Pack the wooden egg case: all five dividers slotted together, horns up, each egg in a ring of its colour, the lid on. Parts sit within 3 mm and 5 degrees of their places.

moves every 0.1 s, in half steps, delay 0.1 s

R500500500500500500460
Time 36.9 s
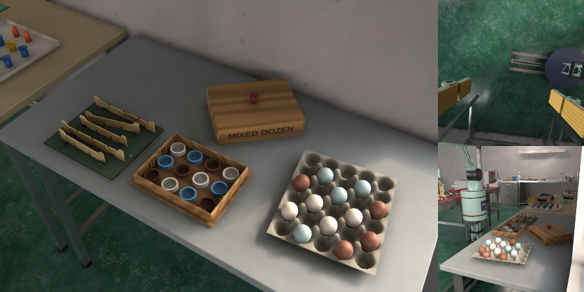C547 R424660277500600500414500551176e359484313

R499502510500502500460
R497504527500506500460
R496508558500514500460
R496512590500522500460
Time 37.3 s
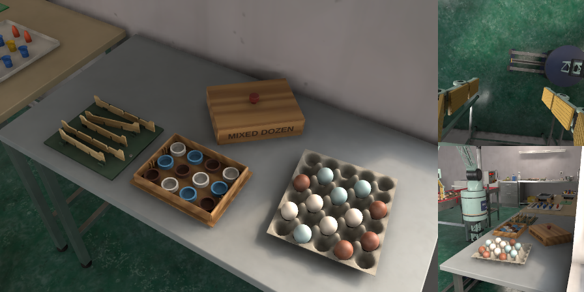C547 R424661280500600500416500554143e359484314

R494516611500528500460
R493516621500528500460
R491518622503530501460
R491518625503530501460
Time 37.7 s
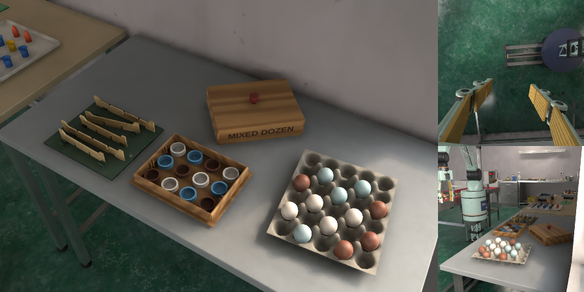C547 R423664304500600498429501570085e360481325

R491518625504530500460
R491516625504530500460
R493518621504530500466
R491518622504530500500
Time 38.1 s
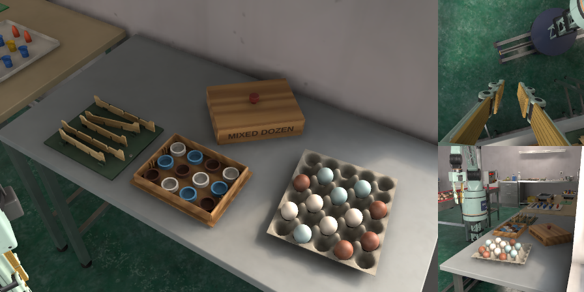C547 R421668330500600498446502584028e363481340

R492518624504530500500
R491518625505530501500
R492518624507528501500
R492518624506528499500
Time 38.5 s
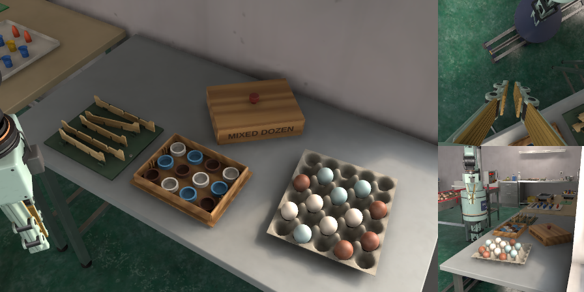C547 R419672356500600497466502594016e365481355

R492518624506530499500
R493520626505530501500
R492520624505530501500
R491518625504530500500
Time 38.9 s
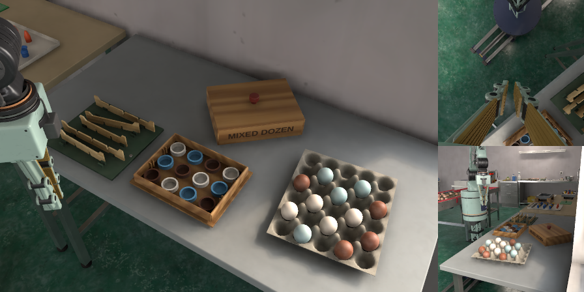C547 R417675382500600497488502599016e368484372

R492518624506530499500
R493518626507530501500
R492518624507530501500
R493518626504530500500
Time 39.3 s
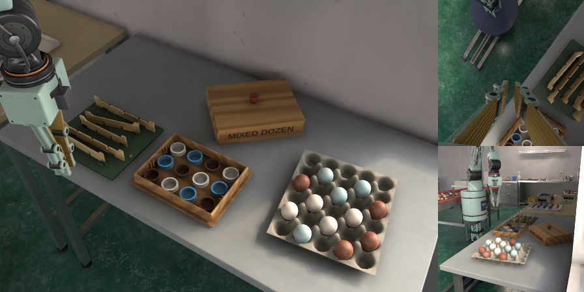C547 R415679408500600498510502599016e368487389

R492520627504530500500
R493520626505530501500
R491524622507530501500
R494528619506528499500
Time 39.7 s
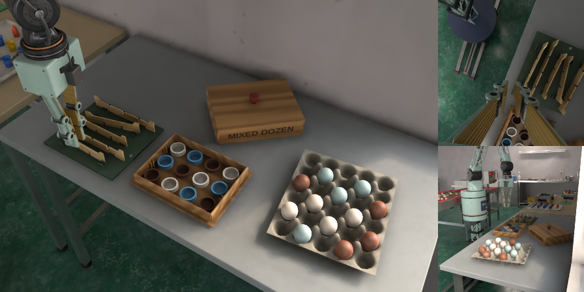C547 R414683434500600498532502595016e368493406

R494538607504526500500
R496550594504522500500
R496556569504516500500
R496552541506510499500
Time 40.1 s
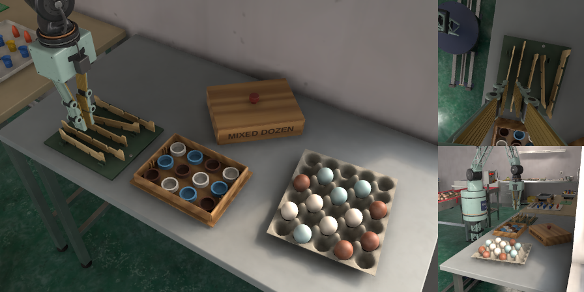C547 R412692455500600497549502587016e369501422

R502536520
R503520505
R501508502
R500502500503500501500
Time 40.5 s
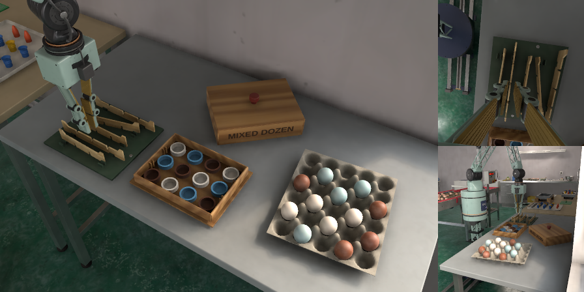C547 R412699459500600499551501586016e372507428

hold
hold
R500502500
R502506499
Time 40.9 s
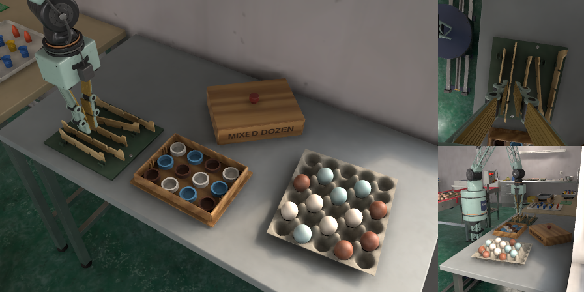C547 R412699459500600500551500586016e372507428

R501514497
R501528497
R501542497
R502544499
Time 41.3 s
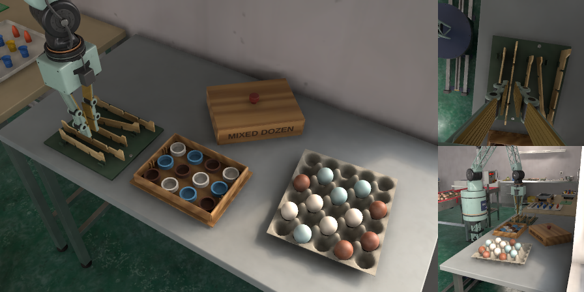C547 R412702459500600500551500586016e374509429

R499538498
R500524500
R500514500
hold
